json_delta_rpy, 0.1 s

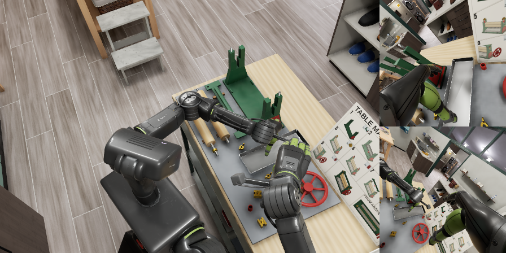R 349 -198 474, 29 17 -94, 81 47 34, 96, tips 15 -12 123, 21 106 124, 4 106 125, -13 107 122, -28 104 102. L 558 3 123, 0 0 -100, -91 -41 0, 96, tips 15 18 120, 21 -112 121, 4 -113 122, -13 -113 118, -28 -109 99. Base. Camera -44 -434 1310, 28 50 -82, 78 -61 -11

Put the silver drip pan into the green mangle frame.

{"left": {"position": {"x": 0.9, "y": -0.8, "z": -3.7}, "rotation": {"roll": 0.0, "pitch": 0.0, "yaw": 3.8}}}
